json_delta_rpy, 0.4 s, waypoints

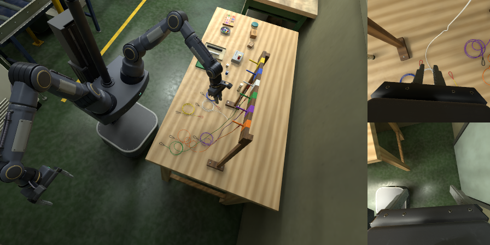R 306 -598 224, 34 4 -94, 10 -99 0, 110. L 651 255 127, 40 -3 -92, -19 -98 -5, 23. Camera 729 -442 1080, -17 42 -89, 85 53 9

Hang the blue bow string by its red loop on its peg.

{"right": {"position": {"x": 0.1, "y": 0.0, "z": -0.1}}, "left": {"position": {"x": 9.6, "y": 36.2, "z": -54.6}, "rotation": {"roll": -0.1, "pitch": 15.6, "yaw": -3.0}}}
